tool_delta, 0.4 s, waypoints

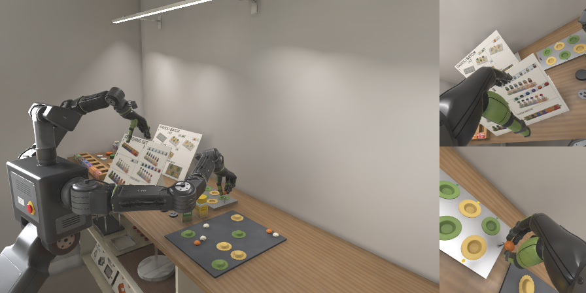R 37 562 1334, 0 100 0, 70 0 72, 18, tips 15 30 125, 23 64 125, 6 63 125, -10 41 63, -21 40 57. L -367 327 1382, 0 100 0, -60 0 -80, 96, tips 15 12 123, 21 -106 124, 4 -106 125, -13 -107 122, -28 -104 102. Base. Camera 645, 1 25 97, 100 -3 0

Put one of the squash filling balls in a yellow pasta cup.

R584544500500500500485t500503500i500499500m500499500r500499500l500500500 L501501500500500500500 B500500500
